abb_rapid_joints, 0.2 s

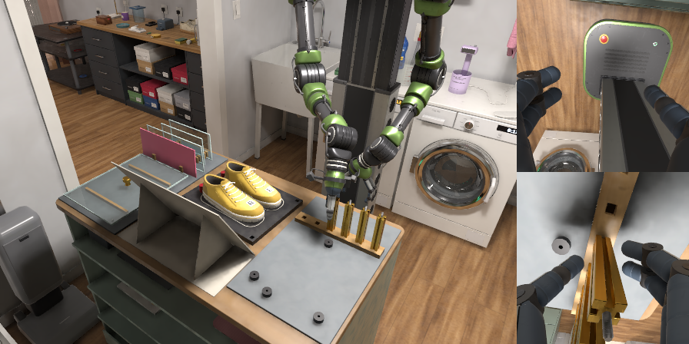R joints -46 22 65 -19 -53 -148, 493 175 962, -3 -1 -100, -93 -36 4, 38, tips 0 -28 145, 12 27 146, -12 27 146. L joints -5 -34 95 45 -65 75, 186 142 827, 0 0 -100, 0 -100 0, 83, tips 0 51 145, 12 -49 147, -12 -50 146. Torso joints 839. Base. Camera 1414 562 1748, -67 -49 -55, -59 81 0
T_ROB_R: MoveAbsJ [-46.5,21.8,64.7,-19.3,-53.0,-147.5], vmax, fine, tool0;
T_ROB_R: g_MoveTo 37.6;
T_ROB_R: Set_thumb [0.0,-27.9,145.2];
T_ROB_R: Set_index [11.5,26.6,146.3];
T_ROB_R: Set_middle [-11.5,26.8,146.4];
T_ROB_L: MoveAbsJ [-5.3,-33.6,95.1,44.6,-65.3,74.6], vmax, fine, tool0;
T_ROB_L: g_MoveTo 83.4;
T_ROB_L: Set_thumb [0.0,51.0,145.1];
T_ROB_L: Set_index [11.5,-49.4,146.6];
T_ROB_L: Set_middle [-11.5,-49.5,146.4];
Set_torso [838.5];
Set_base [0.0,0.0,0.0];

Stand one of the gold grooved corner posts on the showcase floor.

T_ROB_R: MoveAbsJ [-46.7,22.1,63.9,-19.5,-52.5,-147.2], vmax, fine, tool0;
T_ROB_R: g_MoveTo 38.3;
T_ROB_R: Set_thumb [0.0,-28.4,145.2];
T_ROB_R: Set_index [11.5,27.1,146.3];
T_ROB_R: Set_middle [-11.5,27.3,146.5];
T_ROB_L: g_MoveTo 83.5;
T_ROB_L: Set_thumb [0.0,51.3,145.1];
T_ROB_L: Set_index [11.5,-49.3,146.5];
T_ROB_L: Set_middle [-11.5,-49.6,146.2];
